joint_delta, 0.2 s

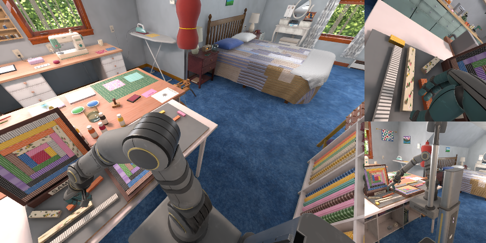R joints -1 13 29 123 20 19 -41, 393 236 76, -7 -8 -99, 61 79 -10, 27, tips 13 20 105, 20 59 106, 5 60 105. Torso joints 553. Base. Camera -4 100 670, 49 -52 -69, -73 -69 0

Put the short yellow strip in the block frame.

R441568525432468499483501t500499500i500501500m500500500 B500500500
